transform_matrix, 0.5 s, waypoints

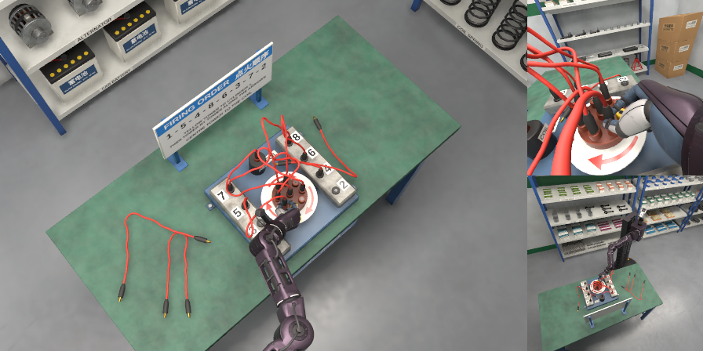R 84 -812 127, 38 -65 -66, -86 -50 0, 3, tips 15 28 104, 14 50 105, 6 38 52, -9 36 47, -18 35 43. Base. Camera -21 -253 1744, 11 -36 -93, -95 -32 1
matrix: 0.332 -0.864 0.379 0.084 -0.567 -0.504 -0.652 -0.812 0.754 0.001 -0.657 0.127; gripper: 0.003; thumb: 0.015 0.028 0.104; index: 0.014 0.050 0.105; middle: 0.006 0.038 0.052; ring: -0.009 0.036 0.047; little: -0.018 0.035 0.043
base: 0.000 0.000 0.000

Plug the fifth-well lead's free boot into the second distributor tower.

matrix: 0.358 -0.864 0.355 0.084 -0.608 -0.504 -0.613 -0.810 0.709 0.003 -0.706 0.110; gripper: 0.000; thumb: 0.016 0.053 0.094; index: 0.017 0.027 0.094
base: 0.000 0.000 -0.001
